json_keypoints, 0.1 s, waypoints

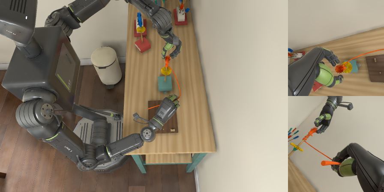R 561 -52 182, 59 67 -44, 29 33 90, 0, tips 15 43 124, 23 49 125, 6 48 125, -10 43 56, -22 42 51. L 542 126 289, -32 -14 -94, -85 -40 35, 34, tips 15 -22 125, 24 -72 125, 7 -71 126, -10 -41 64, -22 -40 58. Base. Camera 471 -515 1056, -6 48 -87, 100 -2 -8
{"right": {"points": [490.0, -132.7, 235.1, 558.1, -55.2, 173.0, 564.0, -48.6, 190.9], "thumb": [14.9, 43.2, 123.5], "index": [22.9, 49.4, 125.1], "middle": [5.8, 48.2, 124.9], "ring": [-9.8, 42.7, 56.3], "little": [-22.2, 41.7, 50.9]}, "left": {"points": [580.3, 142.9, 401.5, 518.7, 115.2, 298.7, 564.7, 136.7, 279.6], "thumb": [14.8, -22.0, 124.7], "index": [23.9, -71.5, 125.0], "middle": [6.6, -71.0, 125.6], "ring": [-10.2, -41.2, 64.2], "little": [-21.8, -39.7, 57.6]}, "base": [0.0, 0.0, 0.000]}

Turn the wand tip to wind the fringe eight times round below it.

{"right": {"points": [490.7, -133.2, 233.2, 558.2, -55.3, 171.0, 563.9, -48.5, 188.9], "thumb": [17.0, 57.9, 117.4], "index": [20.9, 41.5, 121.8], "middle": [5.2, 40.9, 121.0], "ring": [-9.9, 42.8, 56.6], "little": [-21.9, 41.8, 50.8]}, "left": {"points": [582.5, 116.5, 401.3, 516.5, 131.8, 298.7, 565.8, 120.1, 279.5], "thumb": [14.9, -22.1, 124.8], "index": [23.9, -71.3, 125.0], "middle": [6.6, -70.9, 125.6], "ring": [-10.2, -40.2, 65.6], "little": [-20.8, -39.6, 59.3]}, "base": [0.0, -0.5, 0.000]}
